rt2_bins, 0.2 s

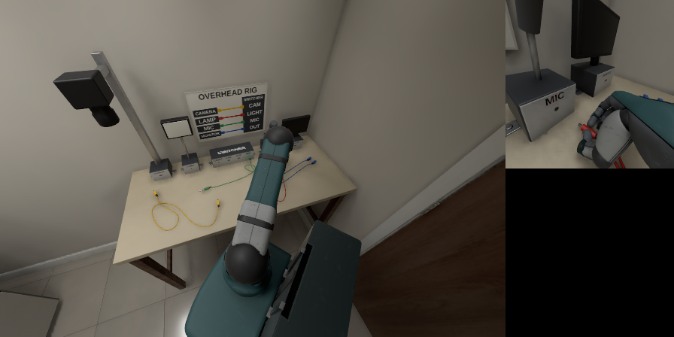R 260 -676 862, 50 -21 -84, -38 -93 1, 2, tips 18 33 107, 19 56 107, 6 44 71. Base. Head -59 47. Camera -19 105 1629, 36 -59 -73, -86 -52 0

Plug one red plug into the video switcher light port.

0 128 128 128 128 128 128 255 128 130 128 128 127 127 128 128 127 128 128 128 128 128
